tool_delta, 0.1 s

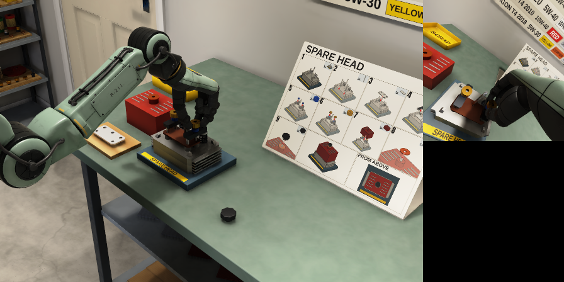R -44 644 1124, 0 100 0, 78 0 62, 16, tips 21 39 148, 31 75 150, 7 74 149, -13 49 71. Base. Camera 785, 0 53 85, 100 0 0

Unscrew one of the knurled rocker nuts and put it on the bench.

R499501499500501465485t500514496i499493498m500493497r500501497 B500500500
